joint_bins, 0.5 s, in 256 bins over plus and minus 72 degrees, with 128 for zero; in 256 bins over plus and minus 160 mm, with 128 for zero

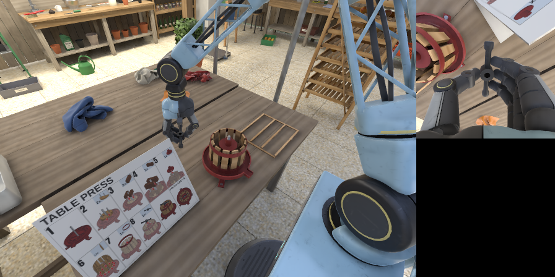R joints 31 34 40 111 -31 45 -21, 668 2 216, 1 0 -100, 68 73 0, 24, tips 0 -22 175, 30 18 177, 0 25 179, -30 18 177. Torso joints 553. Camera 219 372 744, 46 -55 -70, -76 -65 2

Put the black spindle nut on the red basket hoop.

160 112 138 148 135 123 100 16 128 128 128 128 127 128 128 128 128 128 128 128 128
